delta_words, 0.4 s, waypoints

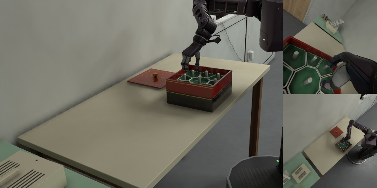R 189 519 1457, -6 100 -2, -84 -6 -54, 43, tips 13 11 105, 19 67 106, 5 68 106, -8 33 55, -18 32 50. Base. Camera 673, -3 40 92, 100 8 0

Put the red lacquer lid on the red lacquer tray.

R left 74 down 19 away 135 tipaway 1 cw 2 tipright 2 open 1t500500500i500500500m500500500r500500500l500500500 B500500500
